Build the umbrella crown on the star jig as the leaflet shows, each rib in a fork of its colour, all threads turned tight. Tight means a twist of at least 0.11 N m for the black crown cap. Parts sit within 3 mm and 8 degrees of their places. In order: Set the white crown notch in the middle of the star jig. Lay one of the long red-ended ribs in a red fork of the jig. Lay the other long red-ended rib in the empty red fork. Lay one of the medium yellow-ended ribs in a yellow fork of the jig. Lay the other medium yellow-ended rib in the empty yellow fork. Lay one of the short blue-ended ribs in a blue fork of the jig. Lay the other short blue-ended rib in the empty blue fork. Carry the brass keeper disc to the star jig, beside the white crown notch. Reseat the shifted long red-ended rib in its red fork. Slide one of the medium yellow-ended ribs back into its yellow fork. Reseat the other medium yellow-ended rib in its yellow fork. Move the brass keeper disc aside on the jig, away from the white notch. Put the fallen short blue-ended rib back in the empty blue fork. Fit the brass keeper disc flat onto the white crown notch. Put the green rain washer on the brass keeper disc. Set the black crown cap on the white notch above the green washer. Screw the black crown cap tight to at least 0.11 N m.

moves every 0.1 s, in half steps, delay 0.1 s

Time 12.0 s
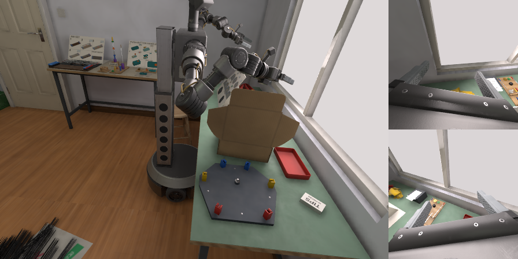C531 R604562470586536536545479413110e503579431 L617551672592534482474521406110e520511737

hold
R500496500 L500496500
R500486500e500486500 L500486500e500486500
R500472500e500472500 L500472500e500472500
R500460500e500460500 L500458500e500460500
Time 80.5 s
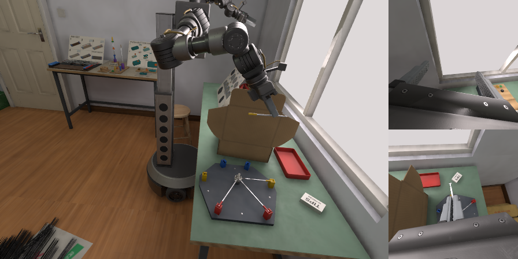C531 R572580402558579483498481402003e474537434 L617514672592534482474521406110e520475737

R426606484511504500500e448548536
R432608490511504500500e455544535
R436610494511504500500e467544532
R442610497511504500500e478544529
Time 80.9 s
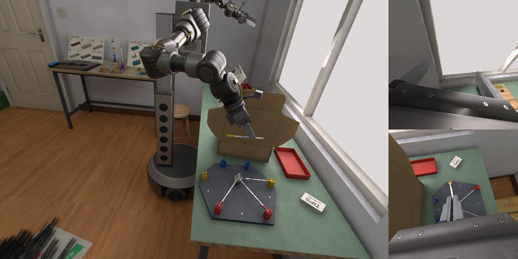C531 R557602399558581488494489401003e465547441 L617514672592534482474521406110e520475737

R449612498511502500500e488542527
R455612501511502500500e497540523
R462602502508502500500e506538517
R473586502506502500500e511532511
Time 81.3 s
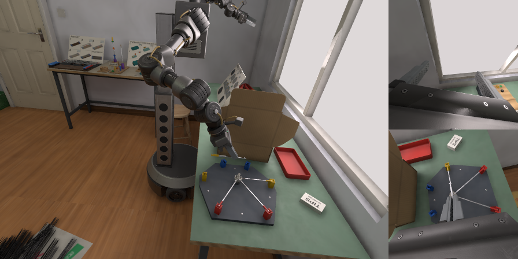C531 R547625399558581494493498400003e464555446 L617514672592534482474521406110e520475737

R484570502e516528507
R494556500e518524504
R497548500e518522501
R500534500e514518503
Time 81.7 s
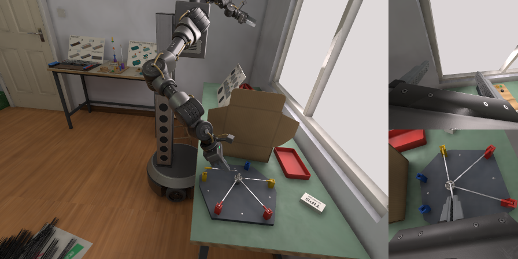C531 R544640400559581495493500400003e468561447 L617514672592534482474521406110e520475737

R500522500
R500510500500500500500
hold
R500498500
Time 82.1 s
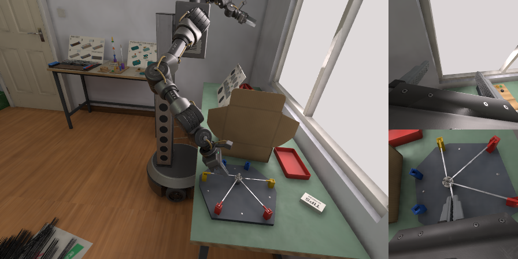C531 R544644400559581495493500400003e469562448 L617514672592534482474521406110e520475737

hold
hold
hold
R501500501
R503502506501498501500
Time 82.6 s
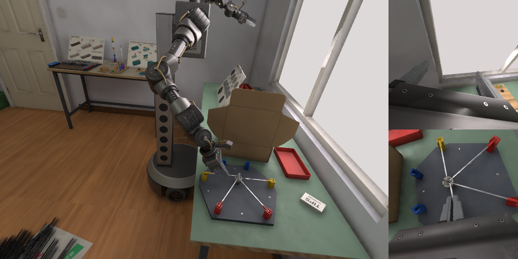C531 R544644400558581495493500400003e469562447 L617514672592534482474521406110e520475737

R504504510
R503504508503498500500
R501508504
R501510501
